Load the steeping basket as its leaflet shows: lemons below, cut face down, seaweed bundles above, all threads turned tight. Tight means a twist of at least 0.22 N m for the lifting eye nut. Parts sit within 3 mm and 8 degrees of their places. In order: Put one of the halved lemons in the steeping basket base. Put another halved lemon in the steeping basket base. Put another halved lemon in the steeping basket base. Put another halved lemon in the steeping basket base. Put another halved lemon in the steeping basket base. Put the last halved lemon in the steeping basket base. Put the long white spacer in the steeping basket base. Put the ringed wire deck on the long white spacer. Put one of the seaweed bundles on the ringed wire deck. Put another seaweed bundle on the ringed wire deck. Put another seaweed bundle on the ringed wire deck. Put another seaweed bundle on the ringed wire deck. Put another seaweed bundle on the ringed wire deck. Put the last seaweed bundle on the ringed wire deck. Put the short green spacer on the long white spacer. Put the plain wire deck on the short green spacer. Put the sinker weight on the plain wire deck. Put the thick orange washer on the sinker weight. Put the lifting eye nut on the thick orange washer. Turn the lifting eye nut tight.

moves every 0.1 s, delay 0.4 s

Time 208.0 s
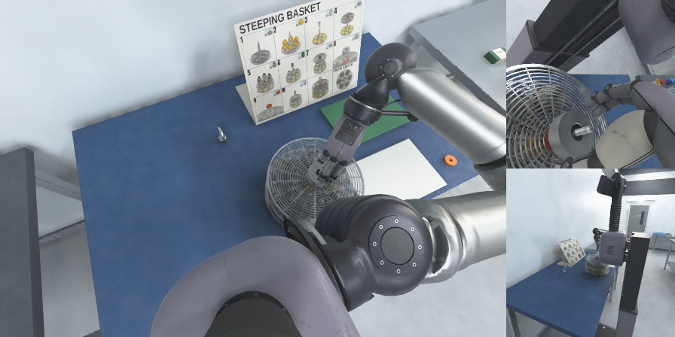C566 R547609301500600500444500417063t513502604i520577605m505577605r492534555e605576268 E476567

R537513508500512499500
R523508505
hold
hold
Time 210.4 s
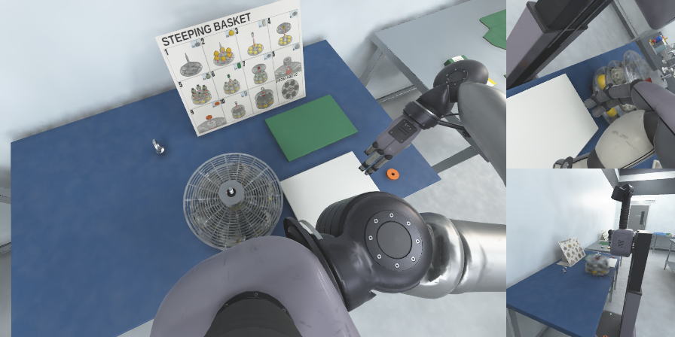C566 R574618307500600500422500438063t513502604i520577605m505577605r492534555e604575253 E476567

hold
hold
R505503501500502500500t500504500i500497500m500497500
R513509504500504500500t500506500i500495500m500495500
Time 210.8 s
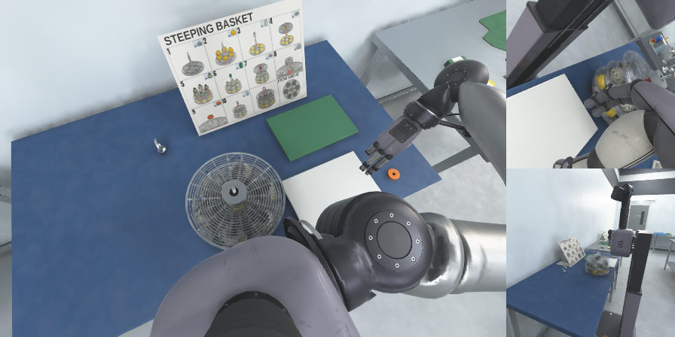C566 R575618307500600500422500438063t513502604i520577605m505577605r492534555e606575253 E476567

R525518506500508500500m500495500
R533525509500511500500t500501500i500499500m500499500
R541532510500514500500t500509500i499495500m500496500r500500499
R546536512500515499500t500501500i500498500m500498500r500500501
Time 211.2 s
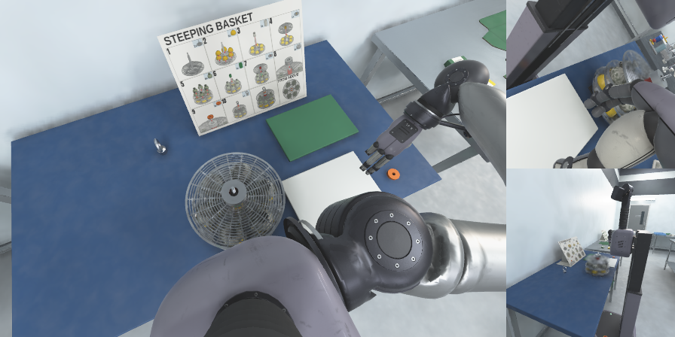C566 R577619308500600500421500439058t513505604i520574605m505575605r492534555e606575253 E476567

R550538512500516499500t500509500i499495500m500495500r500500499
R551539513501517499500t500498500i500501500m500499500r500500501
R549537512501516499500i500501500
R545534511501515499500m500501500
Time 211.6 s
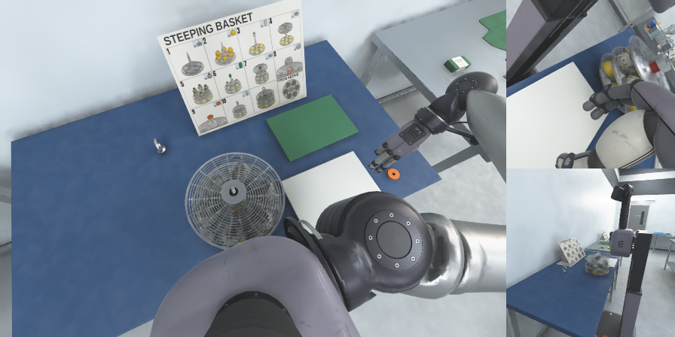C566 R586626310499600499415499448049t513510604i520571605m505571605r492534555e606575253 E476567

R537528509500512499500m500501500
R529521507500509499500
R518513504500506499500t500499500
hold
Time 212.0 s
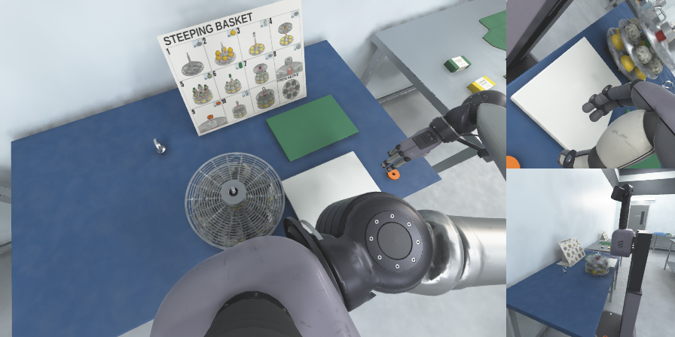C566 R601638314499600500407499464047t513510605i520570605m505569605r492534556e606577256 E476567

hold
hold
hold
hold
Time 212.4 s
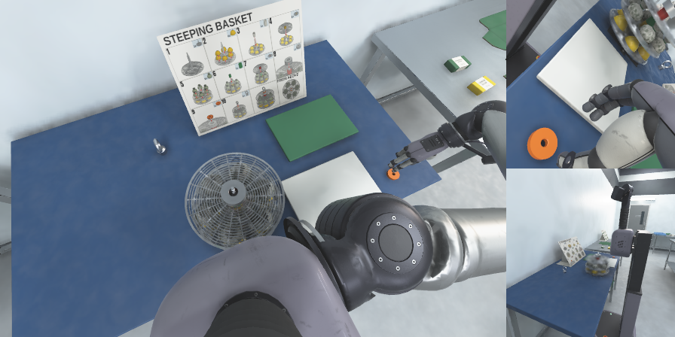C566 R610645316499600500404499473049t513509604i520570605m505570605r492534556e605578261 E476567

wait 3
R498498501
hold
hold
R499499500
hold
hold
R500507499
